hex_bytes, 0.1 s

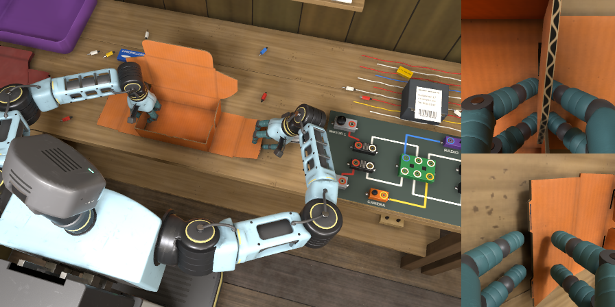R 54 1155 561, -54 83 14, -80 -56 21, 24, tips 18 -20 131, 19 20 131, -19 20 131, -19 -20 131. L -313 1164 659, 1 100 3, -96 0 26, 0, tips 18 8 130, 19 -5 130, -19 -1 128, -19 13 130. Base. Camera 1181, -4 91 40, 100 4 0

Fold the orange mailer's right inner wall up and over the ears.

7F98247F7800800800C91800800800800800800800800800800800800800800800800800800FEF800800800800800800800800800800800800800800800
